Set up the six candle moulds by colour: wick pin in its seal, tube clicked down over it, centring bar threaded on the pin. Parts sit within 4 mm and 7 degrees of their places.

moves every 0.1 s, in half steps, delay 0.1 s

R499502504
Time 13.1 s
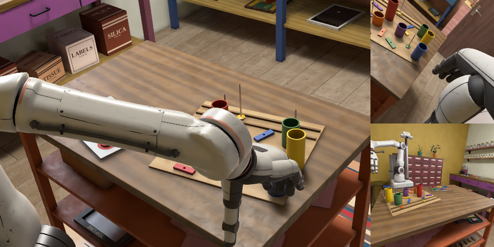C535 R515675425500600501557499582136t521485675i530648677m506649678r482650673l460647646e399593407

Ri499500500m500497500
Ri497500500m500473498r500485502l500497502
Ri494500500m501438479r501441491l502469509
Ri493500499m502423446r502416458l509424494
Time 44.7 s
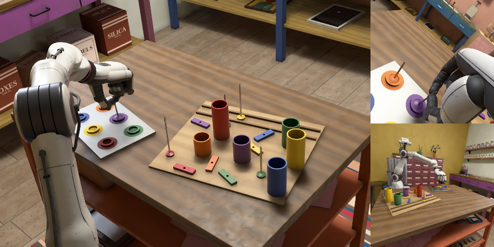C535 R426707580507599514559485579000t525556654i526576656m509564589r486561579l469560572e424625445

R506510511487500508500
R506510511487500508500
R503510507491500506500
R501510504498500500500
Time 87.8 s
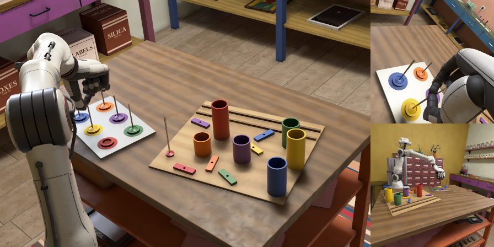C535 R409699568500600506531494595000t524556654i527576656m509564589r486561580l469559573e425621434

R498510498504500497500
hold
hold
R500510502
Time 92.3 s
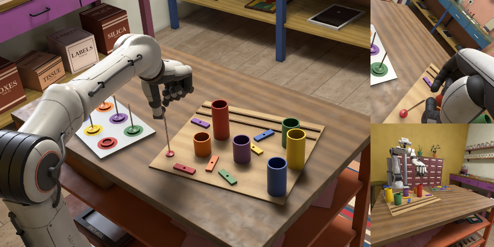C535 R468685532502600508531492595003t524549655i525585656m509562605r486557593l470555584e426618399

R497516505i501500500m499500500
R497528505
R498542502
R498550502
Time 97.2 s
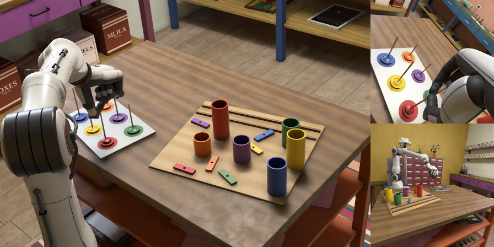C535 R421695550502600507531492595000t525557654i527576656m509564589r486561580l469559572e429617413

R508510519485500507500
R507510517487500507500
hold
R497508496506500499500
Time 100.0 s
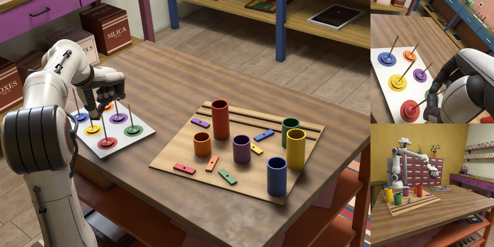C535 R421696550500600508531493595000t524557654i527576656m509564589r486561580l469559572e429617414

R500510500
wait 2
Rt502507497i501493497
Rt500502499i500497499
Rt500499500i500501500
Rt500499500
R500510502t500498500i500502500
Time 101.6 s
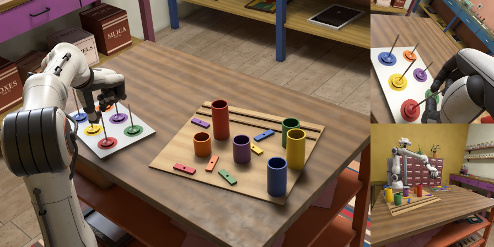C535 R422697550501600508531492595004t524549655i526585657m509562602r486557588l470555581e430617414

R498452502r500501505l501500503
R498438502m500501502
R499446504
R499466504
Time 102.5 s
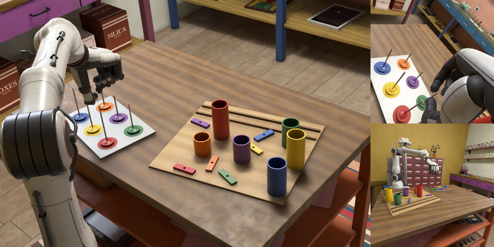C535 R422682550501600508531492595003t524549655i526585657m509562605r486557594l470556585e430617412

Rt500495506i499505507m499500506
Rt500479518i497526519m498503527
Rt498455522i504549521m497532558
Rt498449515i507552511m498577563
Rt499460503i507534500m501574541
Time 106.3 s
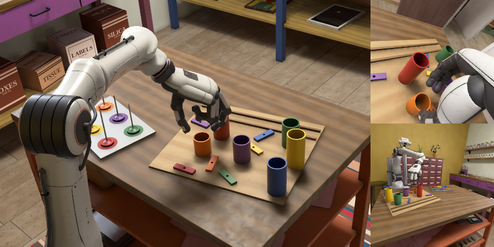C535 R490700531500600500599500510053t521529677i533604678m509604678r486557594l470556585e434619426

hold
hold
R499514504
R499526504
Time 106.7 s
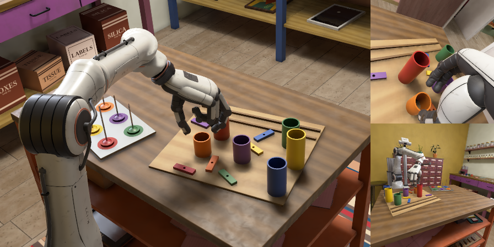C535 R490701531500600500599500510053t521529677i533604678m509604678r486557594l470556585e434619426

R499540504
R500544502
R500538502
R501526504
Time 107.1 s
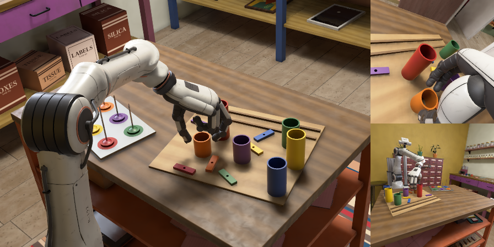C535 R491708531500600500599500510053t521529677i533604678m509604678r486557594l470556585e434619428

R498514502
R498506502
hold
Rt500503500i500497500m500498500
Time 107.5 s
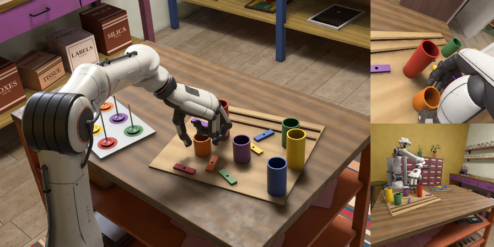C535 R490710531500600500599500510053t521529677i533604678m509604678r486557594l470556585e434619428

Rt500505500i500495500m500496500
Rt500505500
Rt500504500i500495500m500496500
Rt500504500i500495500m500496500
Rt500499500i500495500m500496500
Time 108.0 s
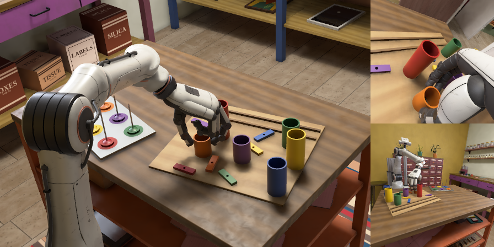C535 R490710531500600500599500510044t521534677i533599678m509600678r486557594l470556585e434619428

Rt500501500i500499500m500501500
Rt501514497i499494498m500495498r500500498l500500498
Rt503529492i499489497m499489496r500500496l501500496
Rt504537488i498483495m499484494r500500496
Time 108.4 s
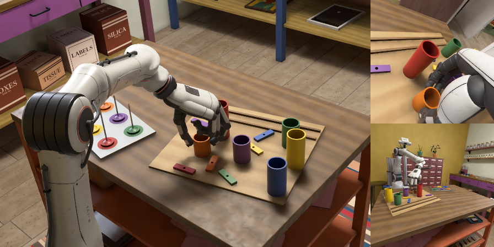C535 R490710531500600500599500510040t521536676i533597678m509598677r486557593l469556584e434619428

Rt504534489r500500496l501501496
Rt503534489i498481495m500483494r500500496l501501496
Rr500500496
Rr500501496l500501497
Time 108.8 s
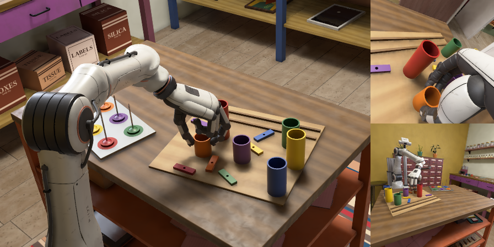C535 R490710531500600500599500510038t521537676i534596678m509597677r486557587l470557579e434619428

Rt504534489i497482495r499501496l500501497
hold
R499490504r499501496l500501497
R497474507
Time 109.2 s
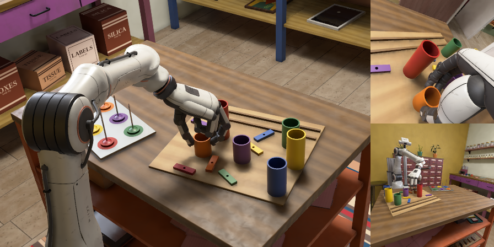C535 R490710531500600500599500510038t521537676i534596678m509597677r486558583l470558575e434619428

R490452512500494500500
R479436520500488500500t505534489r500502498l500501498
R462428536500482500500
R446434551498474500500
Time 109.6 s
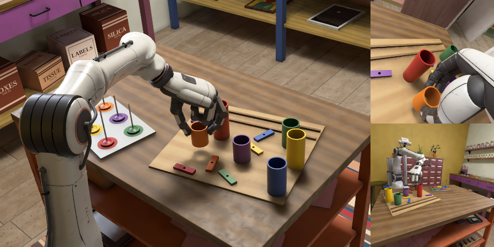C535 R487698534500600501599500516038t521537676i534596678m509597677r486559580l469559573e433619426

R436448559498468500500
R430462562500466500500
R429472564500464502500
R429480566500464502500
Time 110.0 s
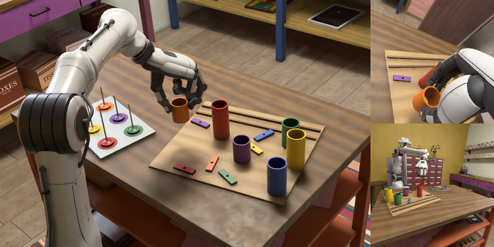C535 R475687545501600499593500536038t521537676i534596678m509597677r486560579l469560572e432619428

R429488566502464502500
R427492565502464502500
R429496564502464502500
R429500564502464502500
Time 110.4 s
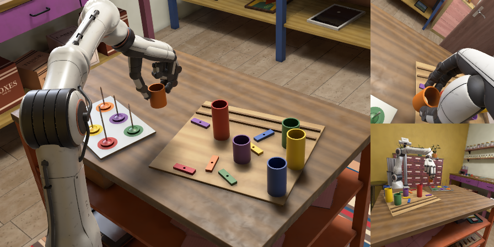C535 R457683560501600499578500563038t521537676i534596678m509597677r486560579l469560572e430621436

R431502564503466504500
R427502567503464504500
R429502566502464502500
R427504567500464502500
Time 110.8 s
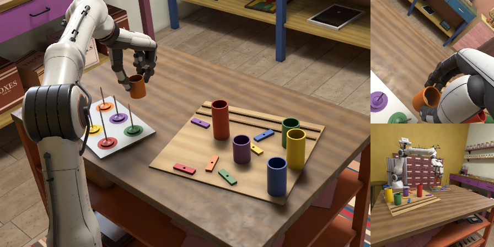C535 R441682574501600499558500582038t521537676i534596678m509597677r486560579l469560572e429624444

R429504566502464502500
R429506566503464504500
R429508566503466504500
R431510566502466502500
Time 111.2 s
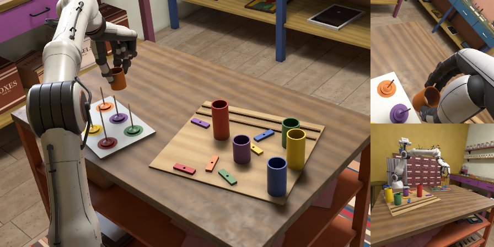C535 R426683587501600499533501594038t521537676i534596678m509597677r486560579l469560572e426630456

R440514558502470502500
R452516548503476504500
R469518532503484504500
R483516519502492502500
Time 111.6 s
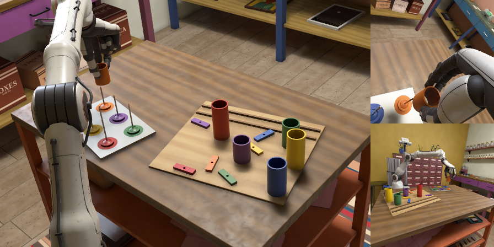C535 R414685597501600499514501599038t521537676i534596678m509597677r486560579l469560572e424636464

R494510511
R499506506
hold
R501504504500500502500
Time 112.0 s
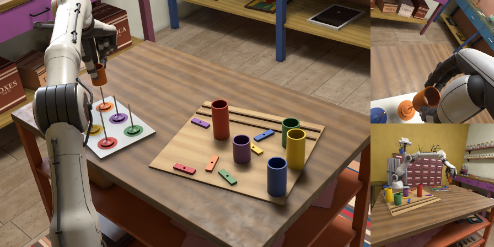C535 R412686599501600500510500599038t521537676i534596678m509597677r486560579l469560572e424637466

hold
hold
R498512502
R498526500
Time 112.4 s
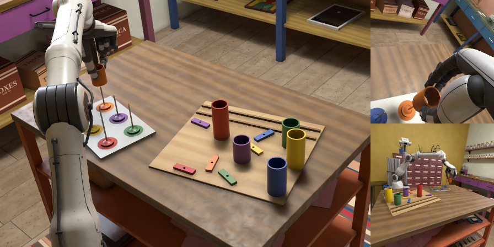C535 R412686599500600500510500599038t521537676i534596678m509597677r486560579l469560572e424637466

R498546500500500502500
R500562502
R500570502
R498568502
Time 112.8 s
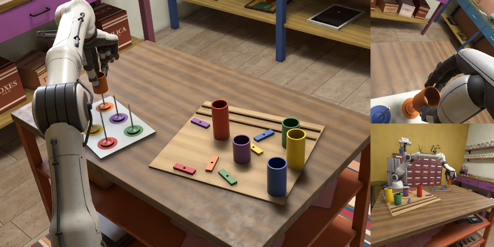C535 R412697598499600501510500599038t521537676i534596678m509597677r486560579l469560572e425636464

R498550502
R499532504
R501516504
hold
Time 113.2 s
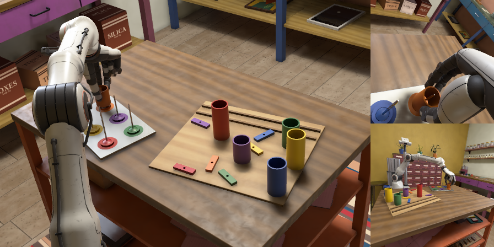C535 R412706599499600501510499599038t521537676i534596678m509597677r486560579l469560572e425636464

hold
hold
R499508504
R499514504
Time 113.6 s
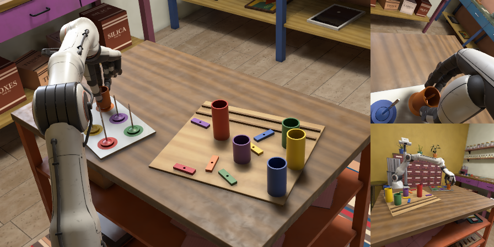C535 R412707599499600501511499599038t521537676i534596678m509597677r486560579l469560572e425636464

R499518504
R501516504
R501518504
R499520504
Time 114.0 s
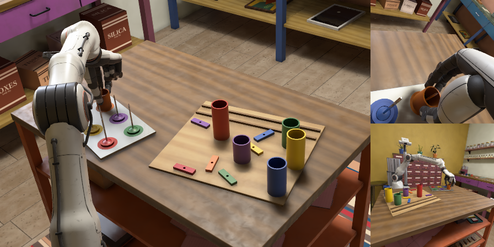C535 R412709599499600501510499599038t522537676i534596678m509596677r486560579l469560572e425636464

R499528504
R500536502t505535489i497481495m499485495r500501500
R500544502t503535489i497483495
R500548502498500498500
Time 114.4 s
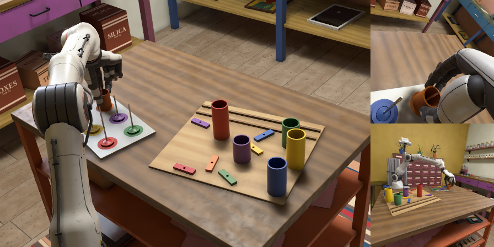C535 R412709599499600502510498599038t521537676i534596678m509596677r486560579l469560572e425636464

R500548502
hold
hold
R500540502
R500532502
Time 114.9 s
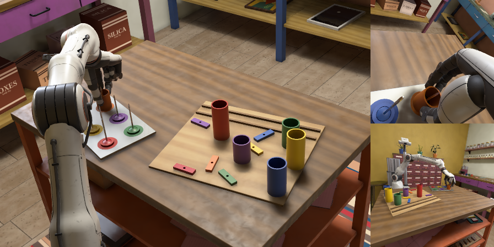C535 R412710599499600502511498599038t521537676i533595677m508596676r486561579l469560572e424636465

R500522502
R500512502
R500504502
R501500504
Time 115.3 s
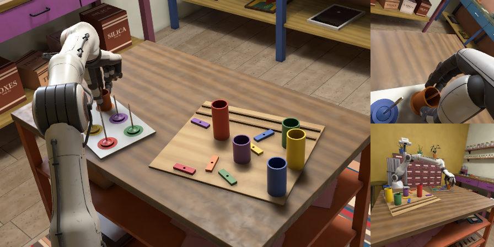C535 R412709599499600501511499599038t521537676i533596678m508596677r486561579l469560572e424636465

R501498504
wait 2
R501500504t502518496i499491498m500492498
Rt500499500i500499500m500499500
Ri500501500m500501500
Rt500499500i500502500m500502500
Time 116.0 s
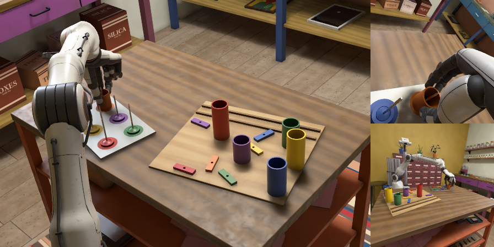C535 R412709599499600501510499599042t521534677i534597678m509597678r486561579l469560572e424636464

Rt500499500i500502500
Rt500498500i500502500m500502500
Rt500494500i500505500m500505500r500500504l501498505
Rt500495500m500504500r500498505
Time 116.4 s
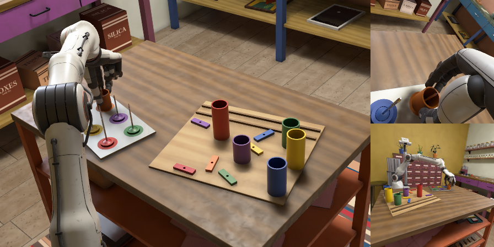C535 R412709599499600501510499599046t521533677i534599678m509599678r486561580l469559572e424636464

R498506502t500497500m500503500r500497510l501497508
Rl500499505
Rr499500505l500500504
Rr500500503l500500502
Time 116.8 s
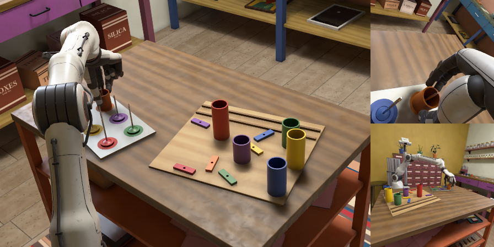C535 R412709599499600501510499599054t521529677i534603678m509603678r486558590l469557581e424636464

Rr500500503l501500502
Rl501500502
Rr500499502l501500502
R501498504l500499502
R501484504
